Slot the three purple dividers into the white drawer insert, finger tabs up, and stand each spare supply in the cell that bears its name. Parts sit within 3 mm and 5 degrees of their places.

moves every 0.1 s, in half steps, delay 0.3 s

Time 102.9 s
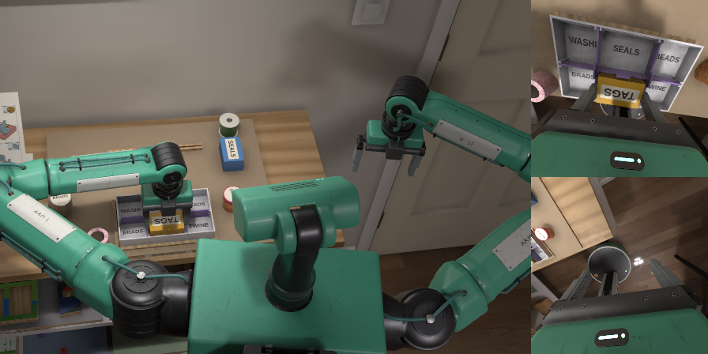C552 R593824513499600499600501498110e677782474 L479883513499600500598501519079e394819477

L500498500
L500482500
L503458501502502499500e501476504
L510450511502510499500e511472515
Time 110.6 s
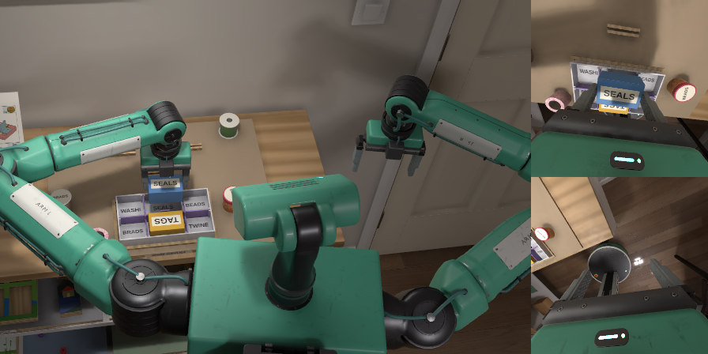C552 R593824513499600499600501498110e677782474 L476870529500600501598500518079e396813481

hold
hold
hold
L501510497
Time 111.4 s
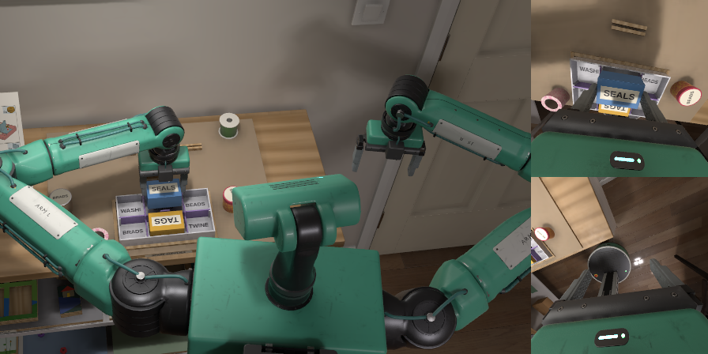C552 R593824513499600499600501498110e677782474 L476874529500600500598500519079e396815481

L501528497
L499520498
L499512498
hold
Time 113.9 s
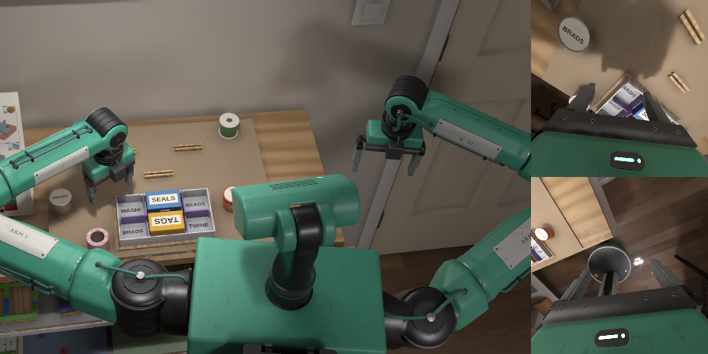C552 R593824513499600499600501498110e677781474 L441875527500600500569500573088e381813454

L433498495500464500500
L439500495501466502500
L448502494501472502500
L463506496500480500500
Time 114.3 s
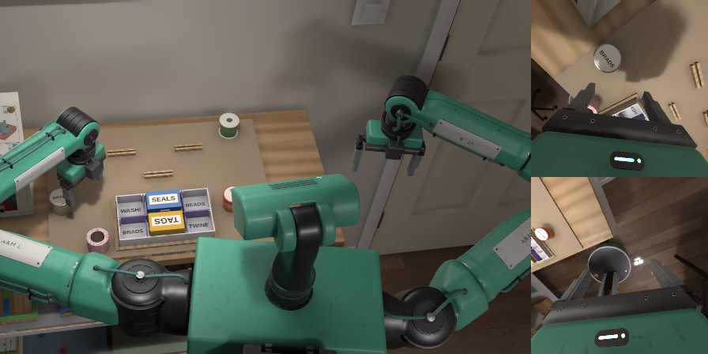C552 R593824513499600499600501498110e677781474 L426875525500600500546500589088e378813445

L480508496500488500500
L493508498
L499504498
hold
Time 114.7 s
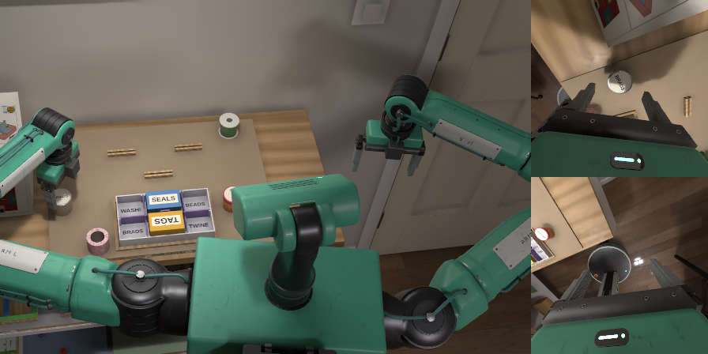C552 R593824513499600499600501498110e677781474 L416876525500600500529500596088e377813440

hold
hold
L502498499
L504498499
L504498499
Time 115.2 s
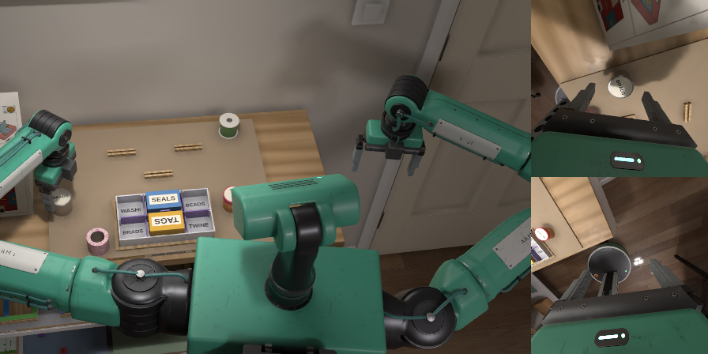C552 R593824513499600499600501498110e677781474 L416877525500600500528500596088e377813440

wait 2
L500510500500500500482
L499524503
L499528503
L502522499
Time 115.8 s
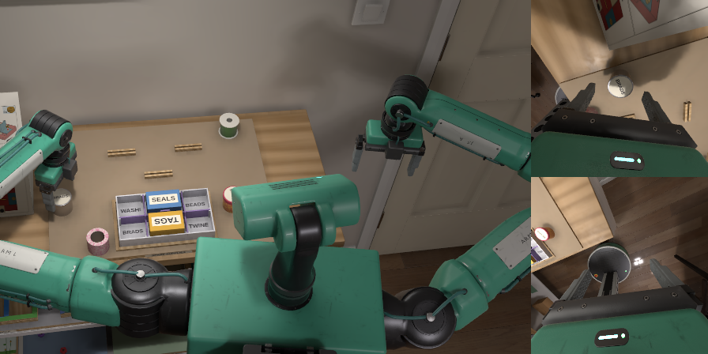C552 R593824513499600499600501498110e677781474 L416877525500600500528500596088e377813441

L501514497
L501508497
L501504497
hold
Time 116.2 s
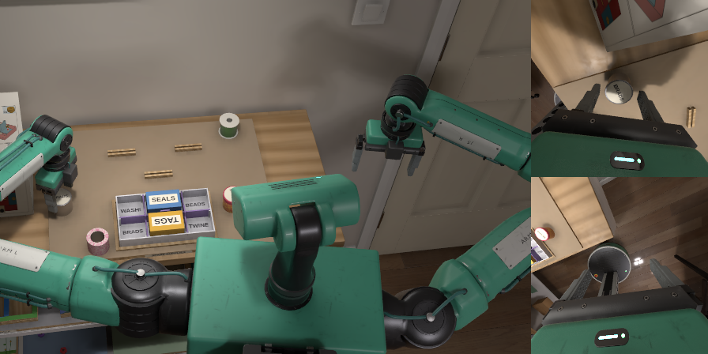C552 R593824513499600499600501498110e677781474 L416883526500600500528500596070e378814442

hold
hold
hold
hold
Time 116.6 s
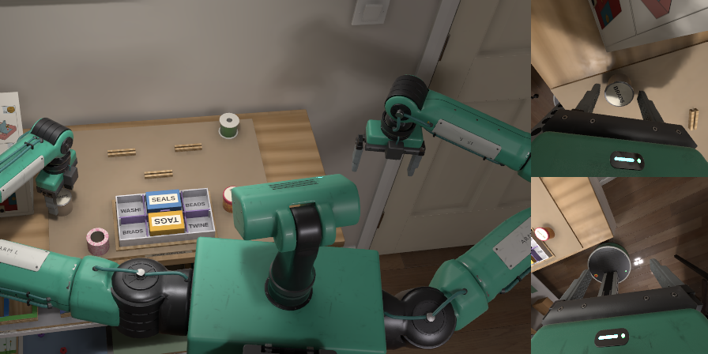C552 R593824513499600499600501498110e677781474 L416884526500600500528500596070e378814442

hold
hold
L501498497500500500479
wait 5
L501482497
L501456497
L513434494
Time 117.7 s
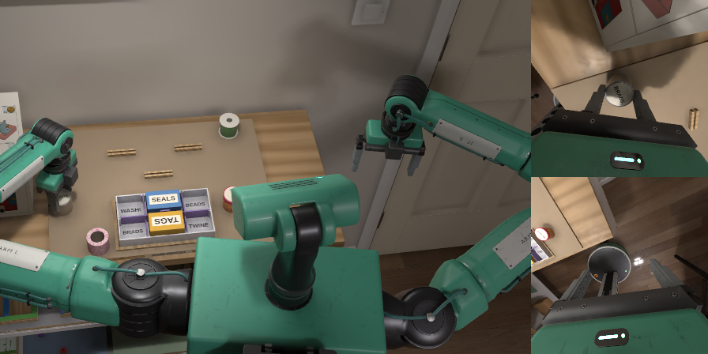C552 R593824513499600499600501498110e677781474 L416884526500600500528500596051e378814442

L535424486501498502500
L563440475501496502500
Re499502503 L586468467500494500500e504492520
L599490463500492500500e508496529
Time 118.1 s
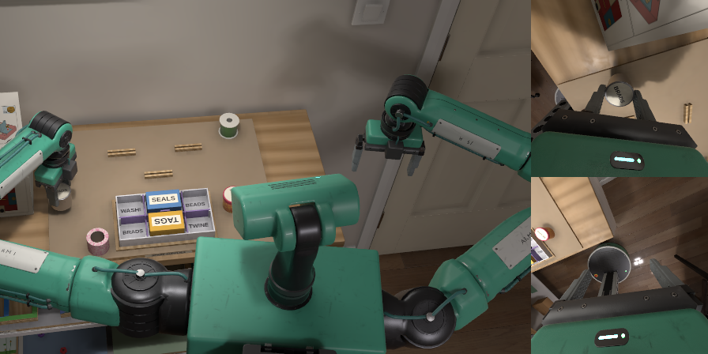C552 R593824513499600499600501498110e677781474 L417875525500600500528500596051e377813441

L603496462500492500500e511500540
L603498460500494500500e513502544
L601498462499494498500e515500552
L590502466499494498500e517500551
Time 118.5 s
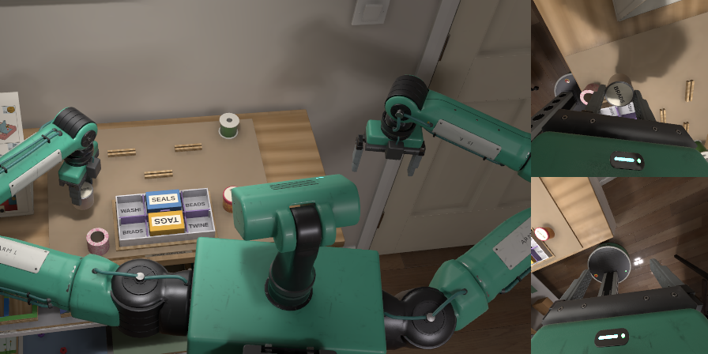C552 R593824513499600499600501498110e677782474 L436869518499600500523500597051e379812446

L573504472500494500500
L548506480
L523510488
L507510496
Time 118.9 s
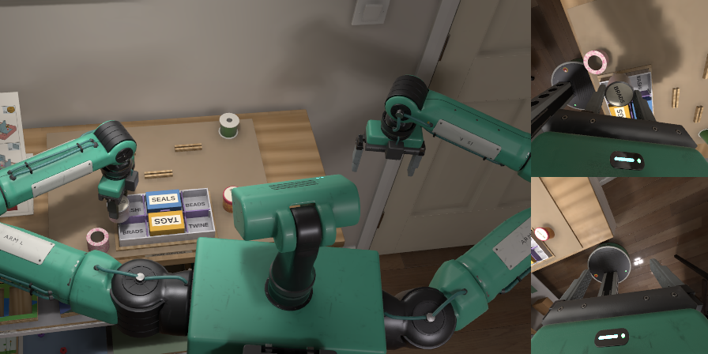C552 R593824513499600499600501498110e677782474 L455869511500600500518500598051e382812456

L501506497
L499502498
hold
hold
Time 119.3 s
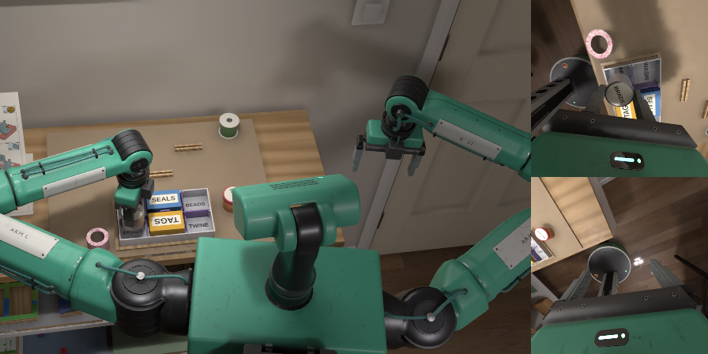C552 R593824513499600499600501498110e677782474 L460872509499600500518500598051e383813458

hold
L500514500
L500532500
L499544498
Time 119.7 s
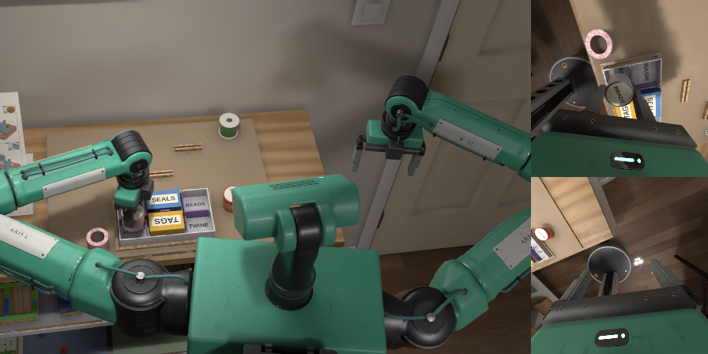C552 R593824513499600499600501498110e677782474 L460872509500600500518500598051e383813458

L501542497
L501532497
L501520497
hold
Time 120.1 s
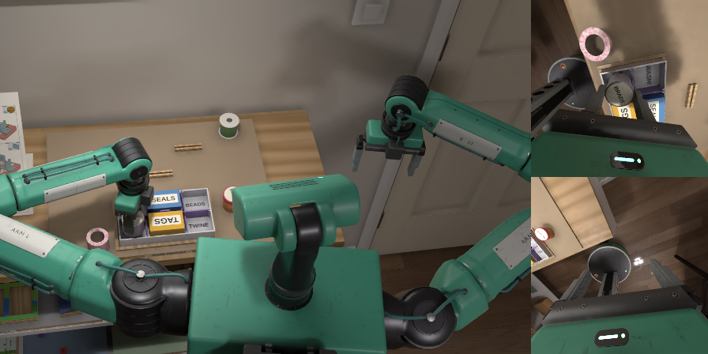C552 R593824513499600499600501498110e677782474 L460880510500600500518500598051e383816459

L499500498
hold
hold
hold
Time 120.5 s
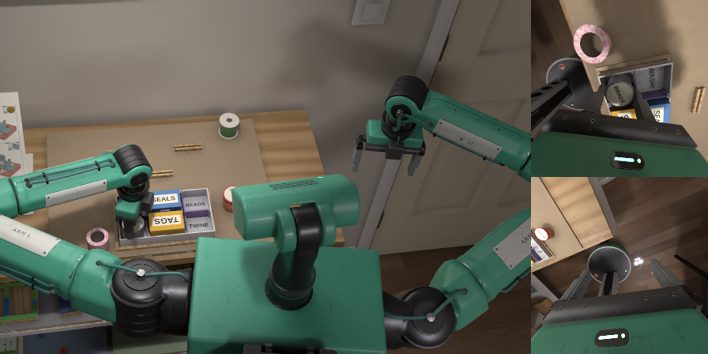C552 R593824513499600499600501498110e677782474 L460883510500600500518500598051e383817459

hold
hold
L499500498
hold
hold
L499500498500500500509
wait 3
L501484497
L499458498
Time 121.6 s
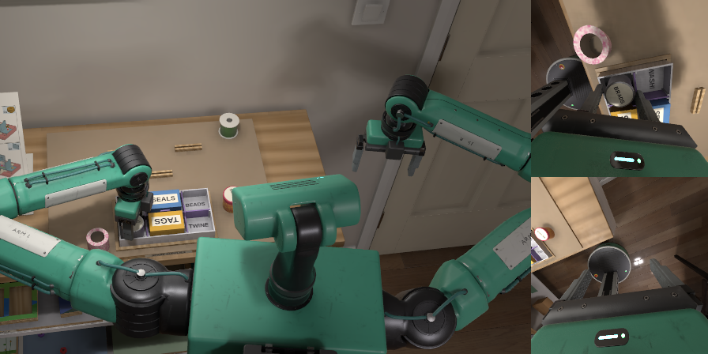C552 R593824513499600499600501498110e677782474 L460884510500600500518500598060e383817459

L479450488500506500500
L445464468500516500500
L424482454500522500500
L422494454500522500500
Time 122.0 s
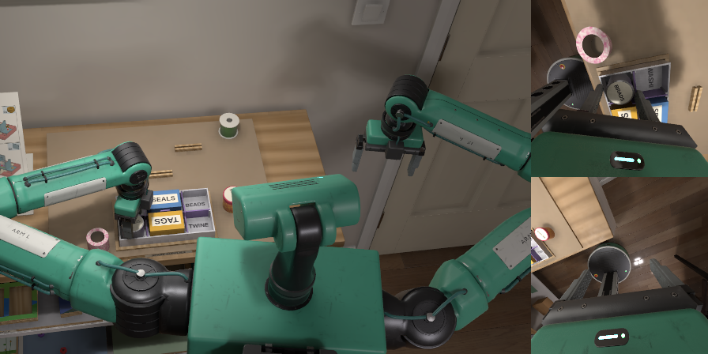C552 R593824513499600499600501498110e677782474 L459878510500600500518500598060e382815456

L442502465500518500500
L466508480500512500500
L484510490
L494508496
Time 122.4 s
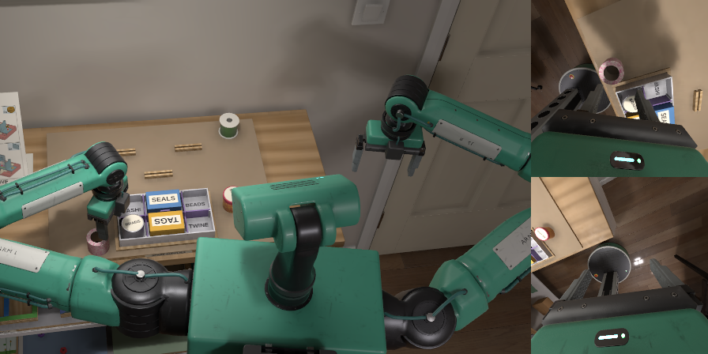C552 R593824512499600500600501498110e677782474 L444875501500600500532500595060e376813436

L499504498
L501500497500500500500
hold
L502498499
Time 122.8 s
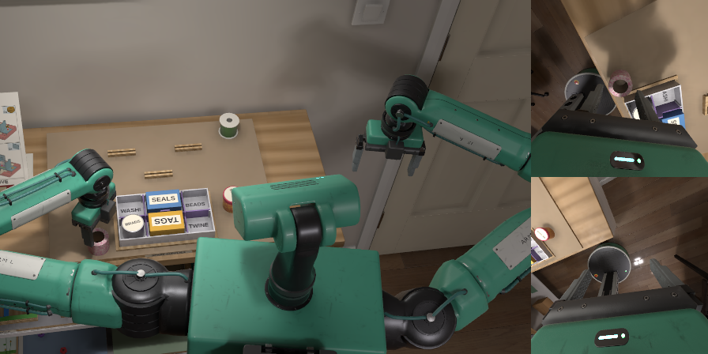C552 R593824513499600499600501498110e677782474 L441877499500600500536500593060e376813433

hold
L500508500500500500508
L500526500
L500534500
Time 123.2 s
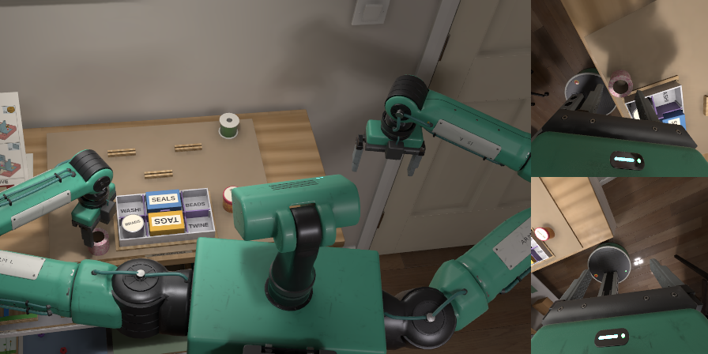C552 R593824513499600499600501498110e677782474 L441878499500600500536500593060e376813433

L500528500
L500514500
L501504497
hold
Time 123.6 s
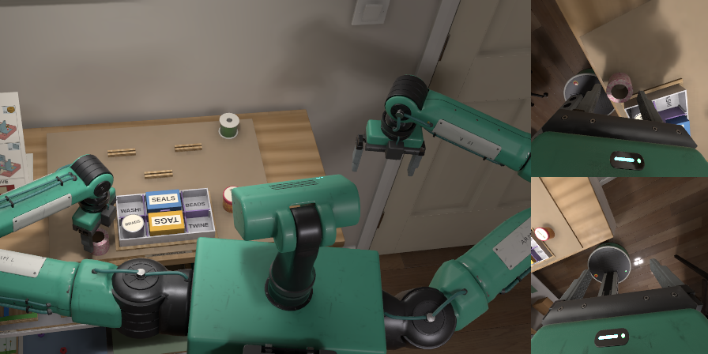C552 R593824513499600499600501498110e677782474 L440884500500600500536500593068e376814434

hold
hold
L501498497500500500479
hold
hold
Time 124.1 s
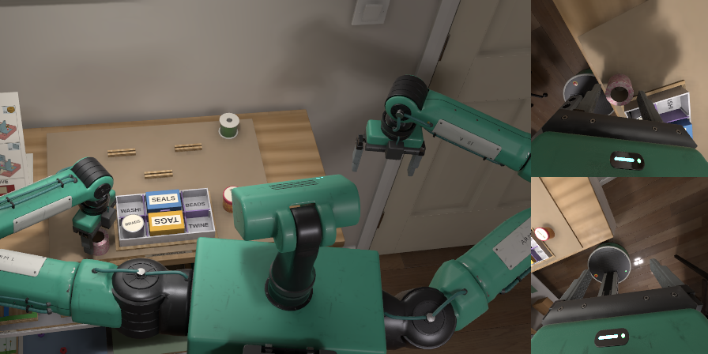C552 R593824513499600499600501498110e677782474 L441884500500600500536500593068e376814434

L499498498500500500496
L500484500
L502458499
L506432504
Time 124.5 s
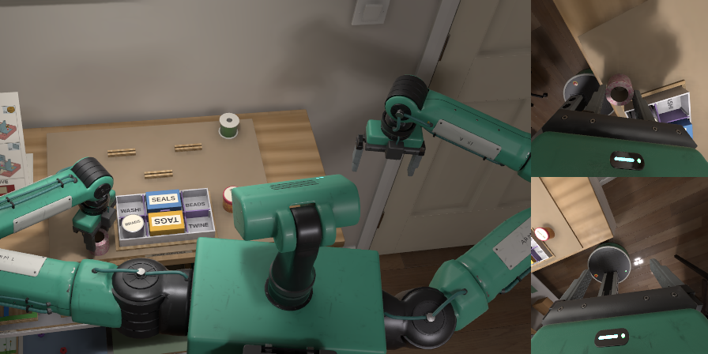C552 R593824513499600499600501498110e677782474 L440884500500600500536500593050e376814434

L511416515500502500500
Re499502503 L527426537500506500500e509488554
L542456564500510500500
L552482582501512502500
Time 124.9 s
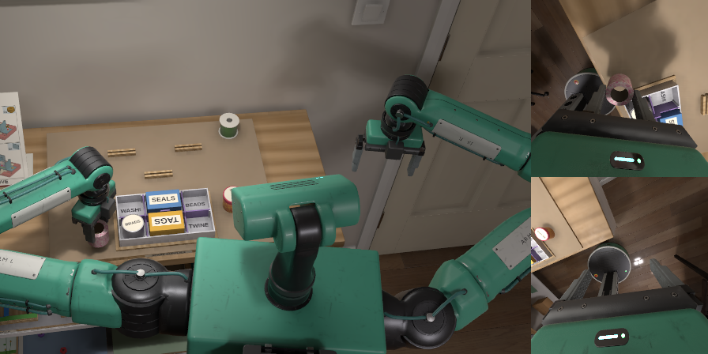C552 R593824513499600499600501498110e677782474 L441872501500600500536500593050e376813435

L558500586500512500500
L549510572502510499500
L536520551502508499500
L520524527
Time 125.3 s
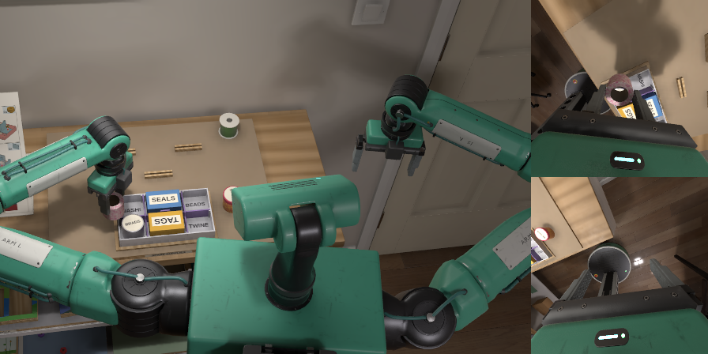C552 R593824513499600499600501498110e677782474 L451867517500600499544501590050e382812456

L508520510
L502512499
L501506497
hold
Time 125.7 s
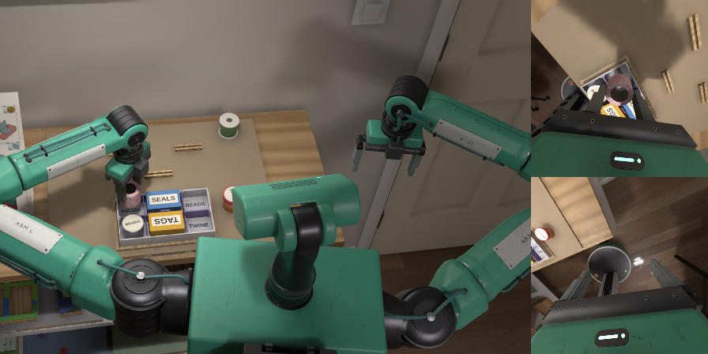C552 R593824513499600499600501498110e677782474 L456871525500600500547500588050e386813465

L499500498
hold
hold
hold
L501514497
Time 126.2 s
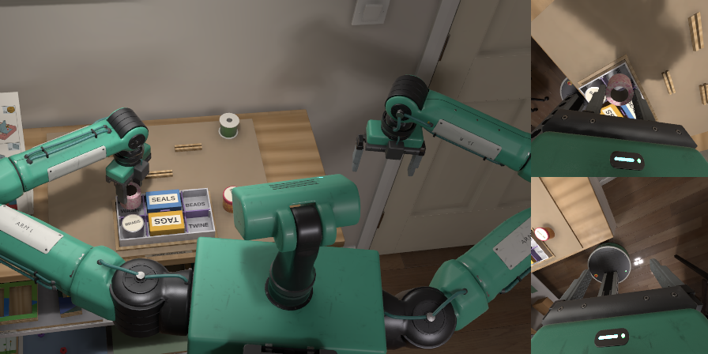C552 R593824513499600499600501498110e677782474 L456872525500600500547500588050e386814465

L501532496
L501542496
L501540497
L501530497e504504507
L501520497
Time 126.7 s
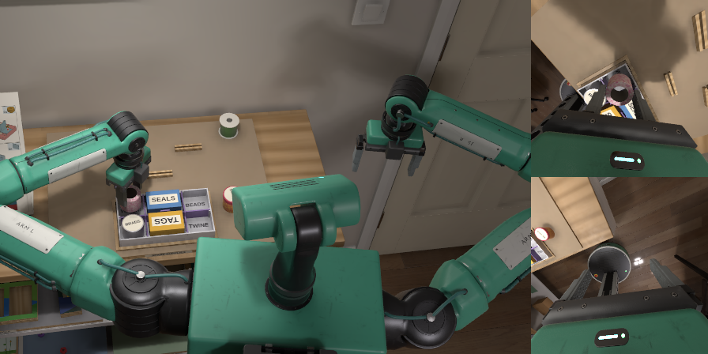C552 R593824513499600499600501498110e677782474 L456877525500600500547500588050e386816465

hold
L501502497
hold
hold
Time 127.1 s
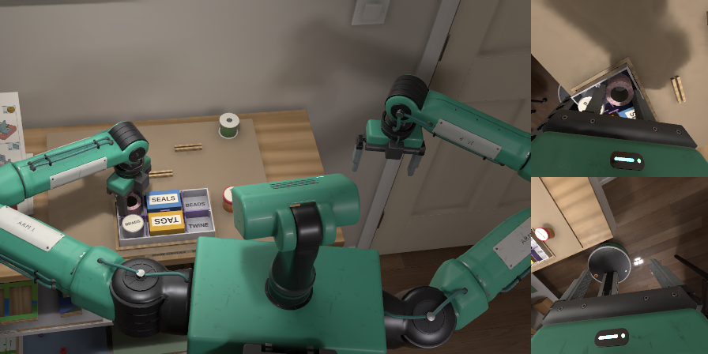C552 R593824513499600499600501498110e677782474 L456883525500600500547500588050e386816465

L499500498500500500510
L499500498500500500508
hold
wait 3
L504482499
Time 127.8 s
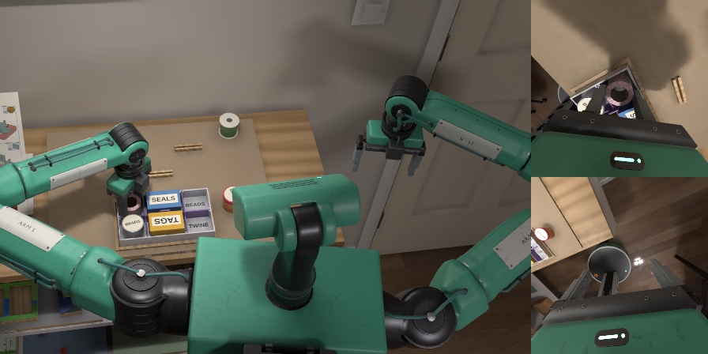C552 R593824513499600499600501498110e677782474 L456883525500600500547500588058e386816465

L506454500
L531446504
L573462511500496500500
L604484516500494500500e557498591
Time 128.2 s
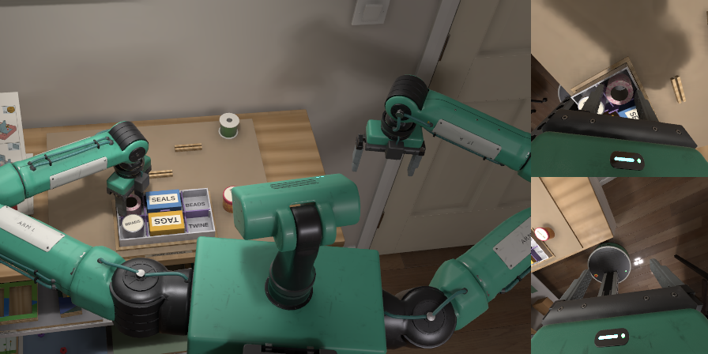C552 R593824513499600499600501498110e677782474 L457879525500600500547500588058e386816465

L614494519501494502500
L613498517501494502500
L613498515500494500500
L612500513501494497500e583504580
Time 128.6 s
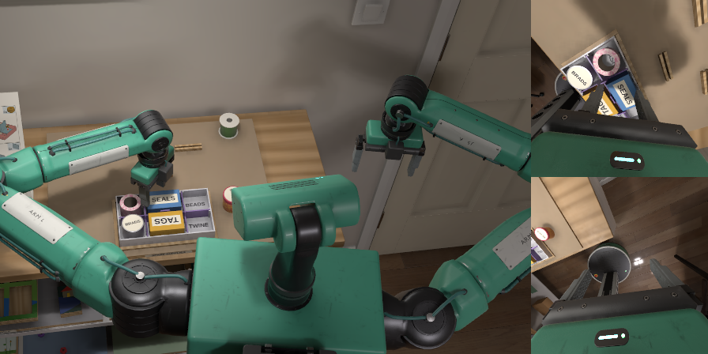C552 R593824513499600499600501498110e677782474 L476875529500600500544500590058e396815481

L613500515501492497500
L607500517502494499500
L600502515500494500500
L580502511
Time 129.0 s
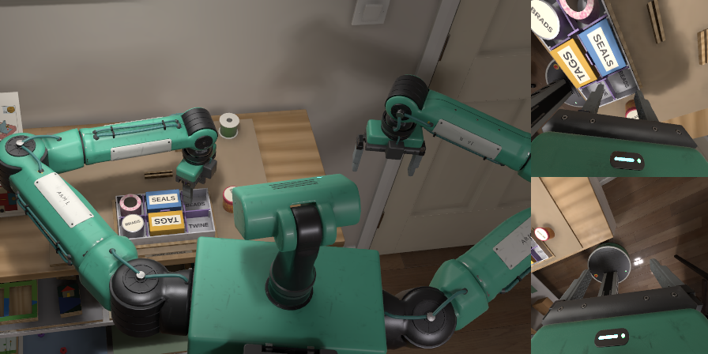C552 R593824513499600500600501498110e677782474 L500875532500600500539500592058e413816498

L551506506502498499500
L522508501
L506508498
L499504498
